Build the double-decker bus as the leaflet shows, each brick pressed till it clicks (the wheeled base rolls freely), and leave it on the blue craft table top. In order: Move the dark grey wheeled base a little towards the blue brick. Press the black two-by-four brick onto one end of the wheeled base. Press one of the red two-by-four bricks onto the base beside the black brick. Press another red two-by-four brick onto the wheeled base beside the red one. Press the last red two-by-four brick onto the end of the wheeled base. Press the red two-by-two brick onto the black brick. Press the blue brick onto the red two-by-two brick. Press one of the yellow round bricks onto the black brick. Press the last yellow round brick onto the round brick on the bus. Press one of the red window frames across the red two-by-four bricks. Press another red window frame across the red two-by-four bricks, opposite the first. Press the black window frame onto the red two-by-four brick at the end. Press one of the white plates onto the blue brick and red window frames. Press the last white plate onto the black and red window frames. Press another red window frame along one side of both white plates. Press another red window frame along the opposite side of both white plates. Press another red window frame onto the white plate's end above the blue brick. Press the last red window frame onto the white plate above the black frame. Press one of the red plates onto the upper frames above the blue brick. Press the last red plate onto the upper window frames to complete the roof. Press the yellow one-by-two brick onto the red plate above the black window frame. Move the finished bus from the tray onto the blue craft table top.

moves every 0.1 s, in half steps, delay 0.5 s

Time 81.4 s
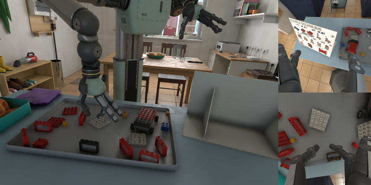C522 R456581381500600501596500473023t500478645i523598633m500518645r477600632e407474425 L563504435519576438402522497126t500576645i523397629m500426647r477397629e605412510

R430508465498492499500i500502498r500504496
R450510476497494501500
R472508485m500501500r500503497
R491502495499498502500
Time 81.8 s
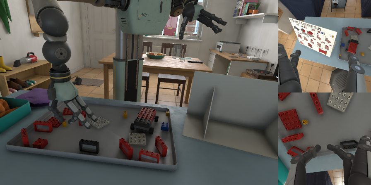C522 R435582370500600501598500479017t500480644i523599632m500515645r477598633e405473427 L563504435519576438402522497126t500576645i523397629m500426647r477397629e605412511

R497498501
hold
R500498504r500504496
hold
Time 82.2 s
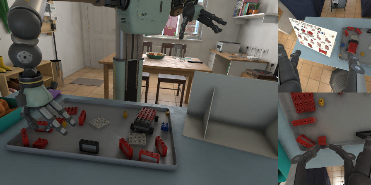C522 R421584362501600500599499484023t500479645i523603629m500519646r477599632e406474426 L563504435519576439402522497126t500576645i523397629m500426647r477397629e605412511

hold
hold
R499508502
R500518500
